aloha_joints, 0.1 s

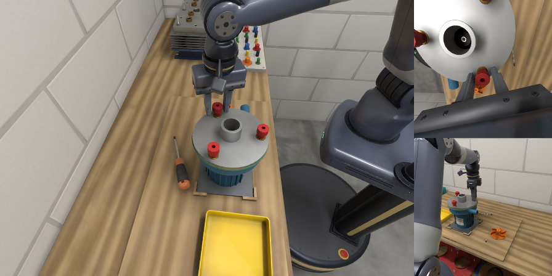R joints -41 38 65 0 77 85, 455 343 212, 0 0 -100, 70 72 0, 35. Torso joints 518. Base. Camera 262 693 596, 33 -52 -78, -85 -53 0
[-0.715, 0.659, 1.135, 0.000, 1.342, 1.484, 0.32, 0.518, 0.000, 0.000, 0.000]

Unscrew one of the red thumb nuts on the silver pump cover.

[-0.716, 0.658, 1.136, -0.002, 1.343, 2.018, 0.32, 0.518, 0.000, 0.000, 0.000]
